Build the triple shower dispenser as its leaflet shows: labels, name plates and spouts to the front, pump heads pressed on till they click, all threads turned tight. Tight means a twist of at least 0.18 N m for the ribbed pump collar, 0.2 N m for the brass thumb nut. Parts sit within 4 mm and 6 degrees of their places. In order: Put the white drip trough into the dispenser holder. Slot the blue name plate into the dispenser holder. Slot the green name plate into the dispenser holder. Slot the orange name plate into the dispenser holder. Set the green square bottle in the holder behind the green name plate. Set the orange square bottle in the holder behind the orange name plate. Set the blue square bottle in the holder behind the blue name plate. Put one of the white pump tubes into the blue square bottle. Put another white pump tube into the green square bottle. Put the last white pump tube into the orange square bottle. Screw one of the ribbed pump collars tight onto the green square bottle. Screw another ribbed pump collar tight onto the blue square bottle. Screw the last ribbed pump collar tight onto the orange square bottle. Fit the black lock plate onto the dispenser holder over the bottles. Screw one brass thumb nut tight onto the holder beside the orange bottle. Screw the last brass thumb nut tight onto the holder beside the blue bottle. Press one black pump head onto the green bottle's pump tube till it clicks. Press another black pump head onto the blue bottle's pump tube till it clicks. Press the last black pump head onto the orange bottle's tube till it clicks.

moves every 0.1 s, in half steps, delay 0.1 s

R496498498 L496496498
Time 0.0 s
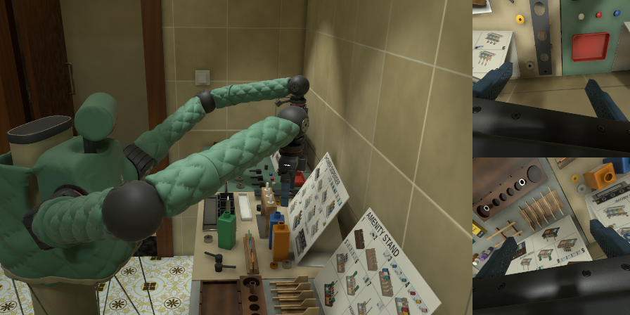C521 R535628512500600500527500596110e445592424 L565636681500600500527500596110e459612744

R498496498 L496494498
R498490498e512498507 L498490500e510488494
R498482500e512490507 L498482500e510480494
R496474500e510482508 L496474498e510472494
R496468498e510476508 L496468498e510466492
R496460498e510470508 L498460498e510458492
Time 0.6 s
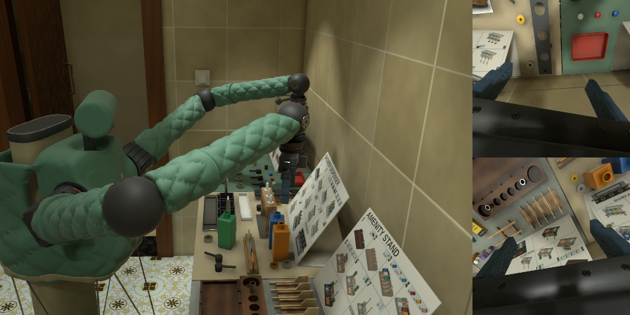C521 R535625512500600500527500596110e445589424 L565633681500600500527500596110e459609744

R498456498e512466507 L498452498e512454491
R498452498e512462507 L496448498e512452491
R498444498e512458509 L496442498e512448491
R496446498e512458509 L496446498e510448492
R496448498e512460507 L498448498e510450492
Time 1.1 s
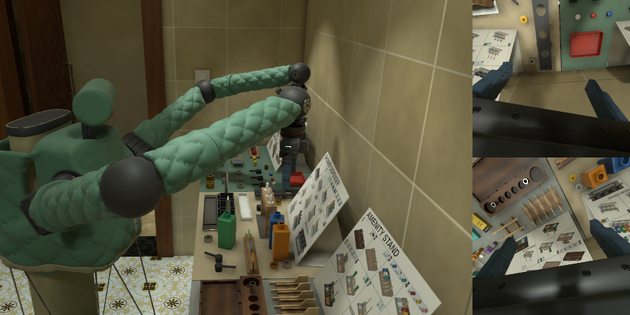C521 R535614512500600500527500596110e445579425 L565621681500600500527500596110e459598743

R496454498e512462507 L498454498e510452492
R498456498e512462507 L498454498e510452492
R498454500e512462507 L496452498e510452492
R496452500e512462507 L496452498e510452492
R496456498e512464507 L496456500e510452492
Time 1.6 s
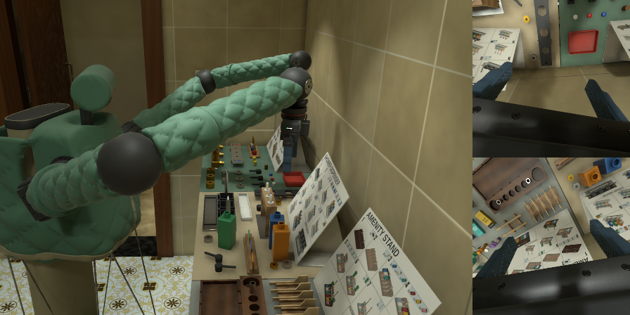C521 R535602512500600500527500596110e445567425 L565609681500600500527500596110e459587743

R496458498e512464507 L496456498e510454492
R498458498e512464507 L498456498e512454491
R496454498e512462507 L498454498e512452491
R496456498e512464507 L496454498e510452492
R496456498e512464507 L496454498e510452492
